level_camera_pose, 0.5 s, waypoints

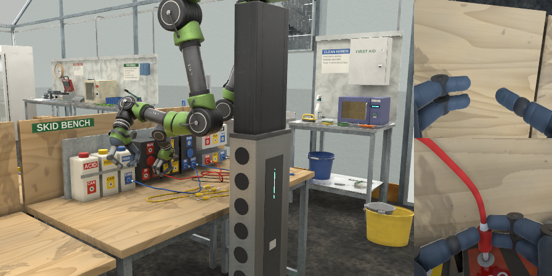R -228 500 1912, -21 97 -9, -61 -20 -77, 7, tips 0 -11 126, 12 11 131, -12 14 131. L -304 343 1440, 20 97 -17, -65 0 -76, 27, tips 0 23 130, 12 -22 131, -12 -21 131. Base. Camera 546, 0 16 99, 100 0 0
R443625728479597491439480423007t500500500i500500500m500500500 L424586610520597483435500424027t500500500i500500500m500500500 B500500500

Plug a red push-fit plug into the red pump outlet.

R440625730479597492439480423000t500512493i500488493m500487493
